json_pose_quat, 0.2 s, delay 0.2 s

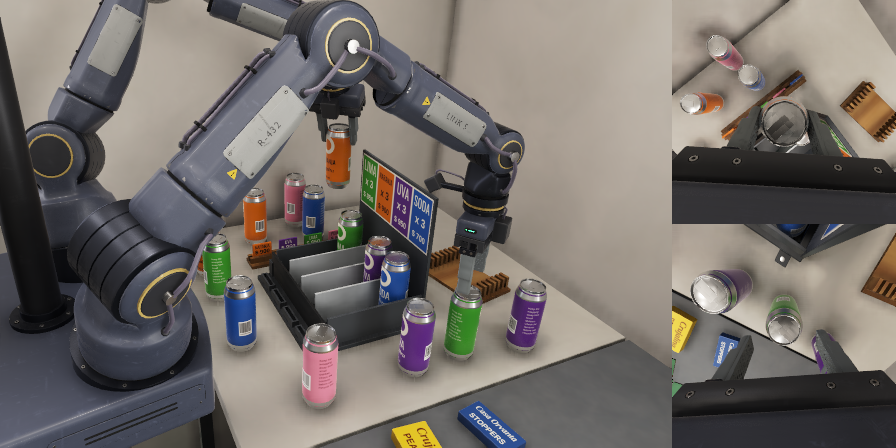R 582 -259 988, 0 0 -100, 90 44 0, 73. L 583 143 1113, 30 23 -93, 62 -79 1, 52. Base. Camera -62 -770 1467, 52 73 -45, 83 -56 4
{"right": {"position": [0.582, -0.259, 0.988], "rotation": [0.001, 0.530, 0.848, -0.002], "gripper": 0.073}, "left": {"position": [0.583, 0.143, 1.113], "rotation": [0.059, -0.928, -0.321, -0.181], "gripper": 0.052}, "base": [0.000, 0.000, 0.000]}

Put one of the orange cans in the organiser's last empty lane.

{"right": {"position": [0.582, -0.260, 0.988], "rotation": [0.000, 0.530, 0.848, -0.002]}, "left": {"position": [0.558, 0.046, 1.129], "rotation": [0.058, -0.932, -0.307, -0.181], "gripper": 0.046}}
